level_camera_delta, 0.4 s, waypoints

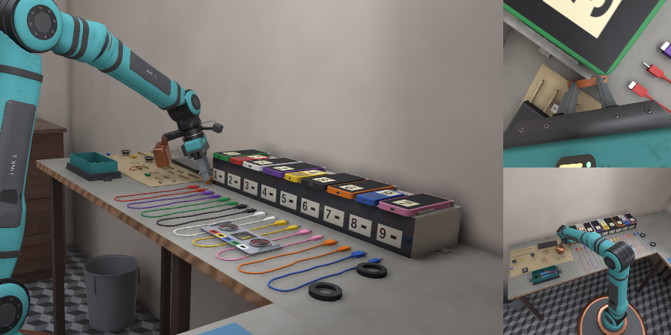R -118 341 1524, 35 94 1, -9 4 -100, 35. Camera 360, 1 20 98, 100 -5 0

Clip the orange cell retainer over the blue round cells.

R453467466499478501488
